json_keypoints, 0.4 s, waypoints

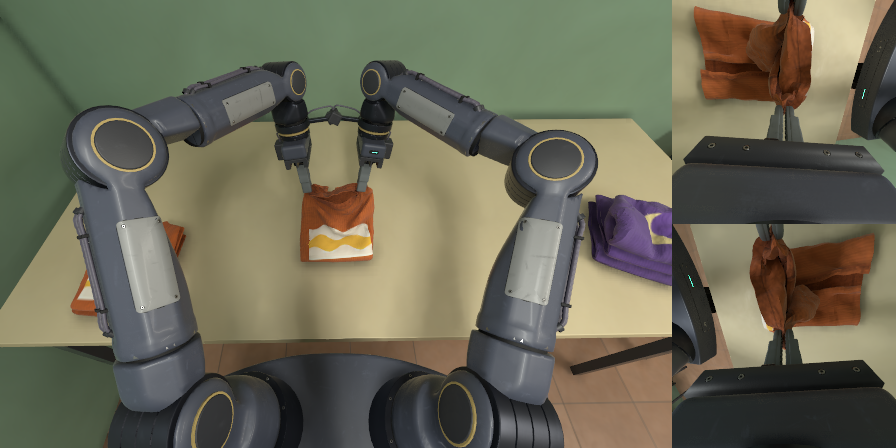R 520 -60 171, -28 13 -95, 96 0 -29, 4. L 517 66 171, -28 -14 -95, -96 0 29, 3. Base. Head 0 54. Camera 47 0 679, 58 0 -81, 0 -100 0
{"right": {"points": [554.3, -76.4, 284.8, 508.7, -60.2, 174.3, 532.1, -60.2, 167.4]}, "left": {"points": [551.1, 83.2, 284.5, 506.1, 66.1, 173.9, 528.2, 66.1, 167.3]}, "base": [0.0, 0.0, 0.000], "head": [-0.002, 0.949]}

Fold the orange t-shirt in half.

{"right": {"points": [601.2, -76.0, 243.1, 553.3, -59.9, 133.8, 572.3, -59.8, 127.3]}, "left": {"points": [596.4, 83.0, 241.5, 545.8, 65.9, 133.2, 570.4, 66.0, 124.9]}, "head": [-0.002, 0.947]}
